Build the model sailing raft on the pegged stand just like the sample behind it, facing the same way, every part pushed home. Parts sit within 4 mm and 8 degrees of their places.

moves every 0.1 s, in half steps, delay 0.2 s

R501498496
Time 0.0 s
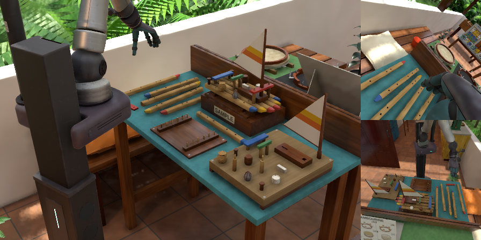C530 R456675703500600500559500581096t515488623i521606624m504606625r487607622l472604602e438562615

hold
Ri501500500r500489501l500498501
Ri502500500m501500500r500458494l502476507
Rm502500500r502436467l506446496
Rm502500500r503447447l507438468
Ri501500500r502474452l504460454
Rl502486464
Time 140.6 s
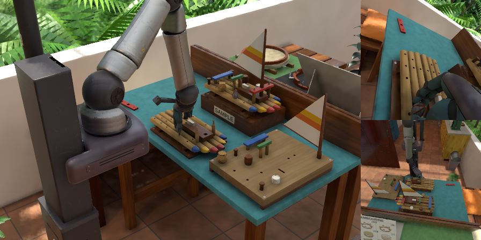C530 R492725622496600502490497599017t515531624i524562626m506563625r490543556l478541551e487588585

R501510496
hold
Rt500511497i498492497
hold
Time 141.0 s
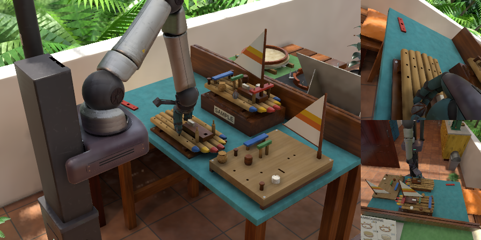C530 R492727622496600502490497599017t515531624i524562626m506563625r490543556l478541551e488589586

hold
R499506497
R501514498
R501520498
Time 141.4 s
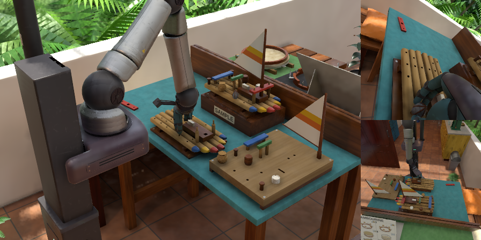C530 R493727622496600502490497599017t514531624i523561625m506563625r490543556l478541551e488590586

R501522498
R499516497
hold
hold
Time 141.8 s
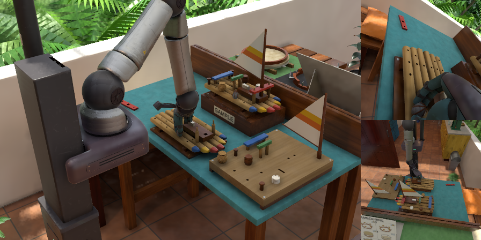C530 R493730622496600502490497599017t514531624i523561625m506563625r490543556l478541551e489592587

hold
R498502499499498497500
R497504501498498493500
R497506501502500494500
R500506500506500496500
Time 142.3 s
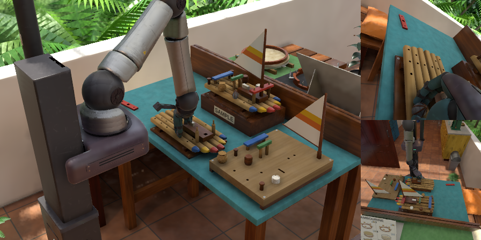C530 R493731622497600502490498599017t514530624i523561625m506563625r490543556l478541551e489593588

R501506498507500498500t502512497i499494498m501497499
hold
hold
hold
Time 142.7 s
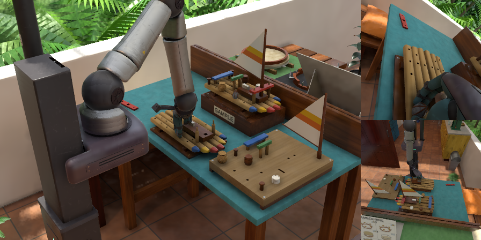C530 R492731623499600504489496599017t514530624i523560625m506562624r490543556l478541551e488594589

hold
Rt501506499i500497500m500499500
R498502499t499500500i500499500m500499500
R498500499t500498500i500502500m500502500
Rt500496500i500504500m500504500
Rt500493500i500510500m500509500r500499502l500499501
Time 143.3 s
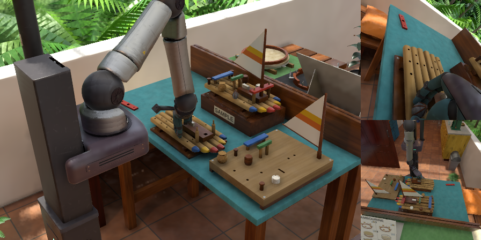C530 R493731623500600505489495599019t514528624i524561625m507563624r490543556l478541551e488594589

R499498497t501492500i500510500r500497503l501497503
R499488496t501492500i500507500m500505501r500499505l500498505
R499476496r500499503l500499503
R499454497t501500500r500501505l500500502
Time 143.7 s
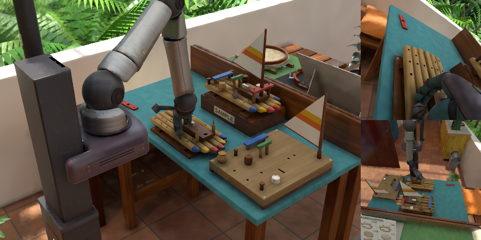C530 R492731623500600505489495599034t514522624i523571625m507571625r490541558l479539553e488594589

R499438497t500502500r500499505l500501503
R499440497r500499505
R499452496l500501503
R501470498
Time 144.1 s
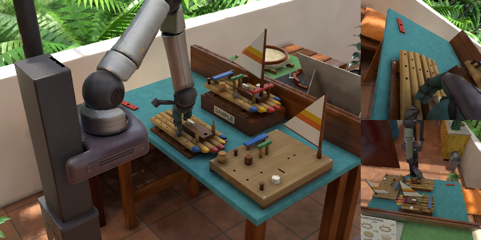C530 R492724623500600505490495599036t515521624i524572625m507572625r490541564l478539557e487589586

Rl501500501
Rl501499501
hold
hold
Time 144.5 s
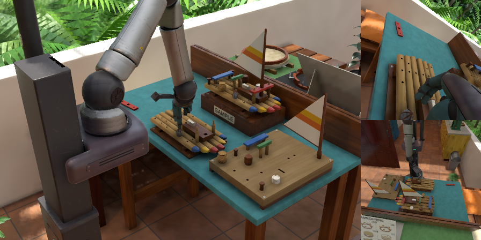C530 R493719623500600505489495599035t515521624i524572625m507572625r490540566l478540559e485583582

R501488496t500499500i500501500m499502500
R505476493
R517460481500502500500
R536450464500504500500
R564454438499510502500e510464448
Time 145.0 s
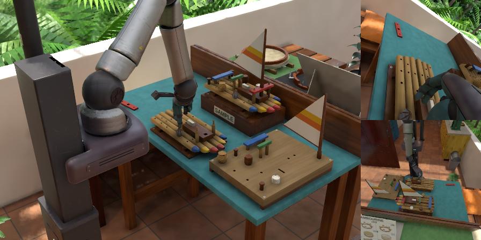C530 R493717623499600505489495599037t515521624i524573625m506573625r490540566l479539560e485582581

R587466414497516501500
R606484397497520501500
R616496388498522499500
R619504383498524499500
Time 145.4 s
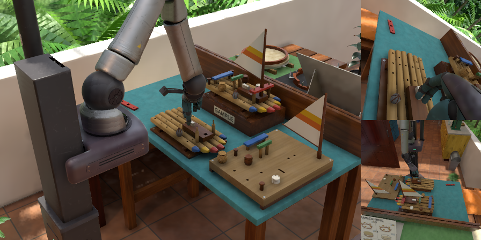C530 R506710611499600504497496600038t515520624i524573625m506574625r490540566l479539560e487576571

R620508381498526499500
R620508381498526499500
R620508381498526499500
R620508381497526501500
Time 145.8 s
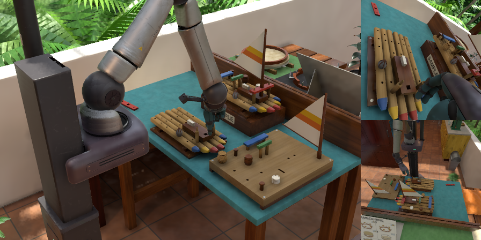C530 R523711594500600503509497600038t515520624i524573625m506574625r490540566l479539560e494577566

R620510381497526501500
R620508381497526501500
R620510381496526499500
R620514381496524499500
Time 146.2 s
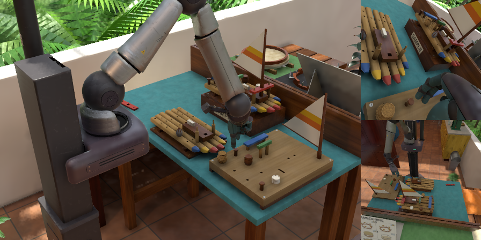C530 R543713575500600502524498597038t515520624i524573625m506574625r490540566l479539560e503582558

R616522386498522499500
R603540400498518499500
R584556417498514499500
R553566446
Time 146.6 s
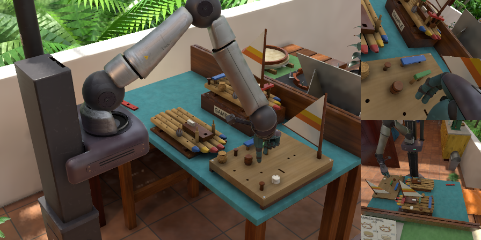C530 R563715557500600501536499593038t515520624i524573625m506574625r490540566l479539560e512589551

R528568469
R511558487
R501544496
R500526500
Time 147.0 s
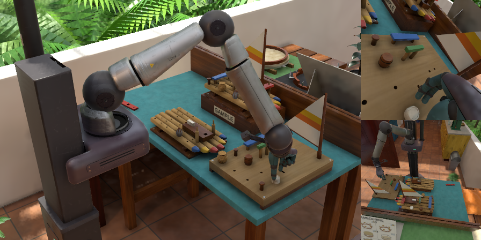C530 R572727548499600500540500591038t515520624i524573625m506574625r490540566l479539560e521603545

hold
hold
hold
hold
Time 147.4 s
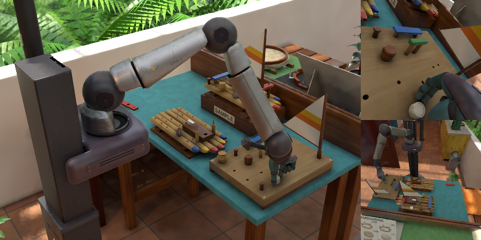C530 R572731548500600500541500591038t515520624i524573625m506574625r490540566l479539560e523606545

hold
hold
R496498501
hold
R497498501
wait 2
Rt500505500i500496500m500495500
hold
Ri500496500m500495500
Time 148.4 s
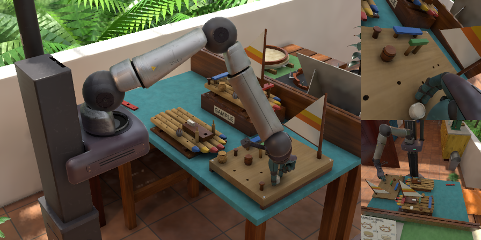C530 R572731548500600500541500591038t515520624i524573625m506574625r490540566l479539560e523606545

Rt500504500i500496500m500495500
Rt500503500i500496500m500495500
Rt500503500i500496500m500495500
Rt500504500i500496500m500495500
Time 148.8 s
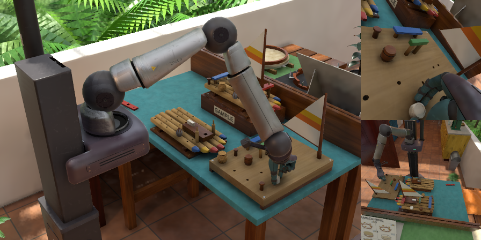C530 R572731548500600500541500591028t515525624i524568625m506568625r490540566l479539560e523606545

Rt500499500i500496500m500499499
Ri500496500
Rt500504499i500499500m500497499
Rt501510498i500499499m500495499r500500498l500500498
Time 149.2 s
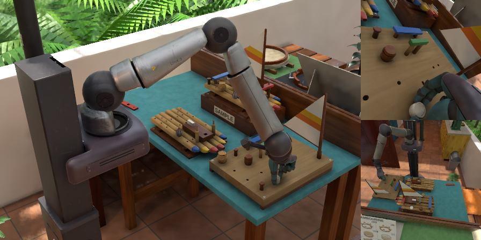C530 R572731548500600500541500591022t515527625i524564625m506564626r490540566l479539560e523606545

Rt501511498r500500497
R498494499t501509498i499498499l501500497
R498484499i499497499m500495498r500500497
R498470499t500508498r500500497l501501497
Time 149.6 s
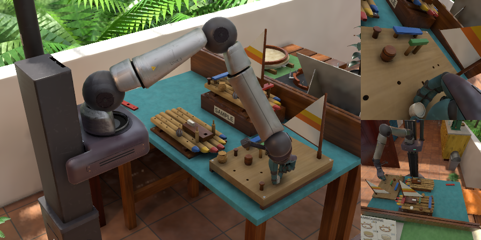C530 R572731548500600500541500591020t515528624i524564625m506563625r490540564l479539558e523606545

R498456499
R494442504r500500497l500500498
R492428512t500509498i500496499r500500497l500500498
R479418535m500494498l500500498
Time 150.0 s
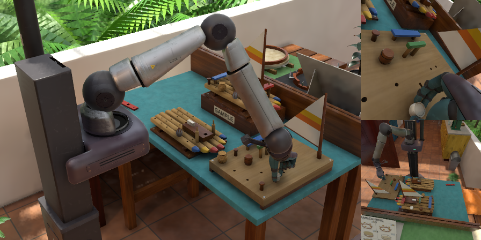C530 R572727548500600500541500591020t516528624i523564625m506563625r490540561l479540555e521603546

R460414565r500501498l500501498
R442424598l500501498
R429442625t500510497i499496499r499501498
R421464640r499501499l500501499
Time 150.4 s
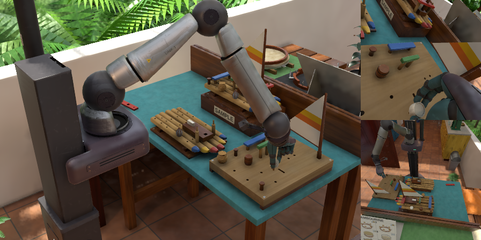C530 R569713554500600500541500591020t516528624i524563625m506563625r491540558l479540553e512589551

R417482647t500511497m500493497
R414492648r500502499
R412496647
R414498648
